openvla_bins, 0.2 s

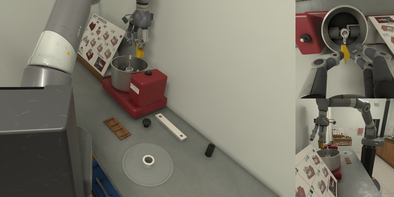R -44 -284 1073, -10 75 65, -52 -59 61, 12, tips 0 -14 175, 30 39 178, 0 21 180, -30 126 155. Base. Camera 691, 12 -81 -57

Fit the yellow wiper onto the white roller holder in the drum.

129 129 142 130 115 119 0 128 128 128 128 128 128 128 128 128 128 128 128 128 128 128
